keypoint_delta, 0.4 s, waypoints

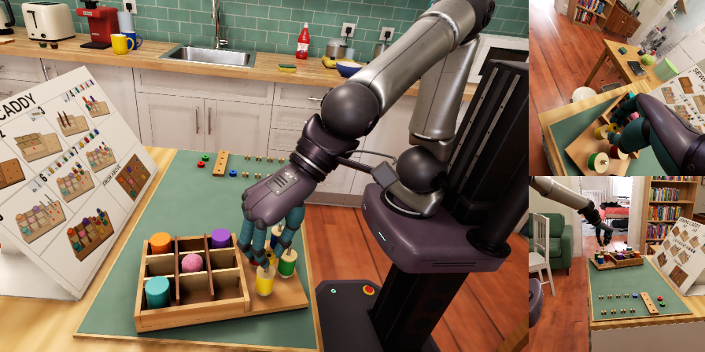R 40 342 338, 0 100 0, -86 0 -52, 13, tips 15 31 124, 24 59 125, 7 60 125, -10 43 56, -22 42 51. Base. Camera 1310, 5 52 85, 100 -10 0

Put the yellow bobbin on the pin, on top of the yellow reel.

R500511500488501493510501506t501512496i499493498m499494497r500500500l500500500 B500500500
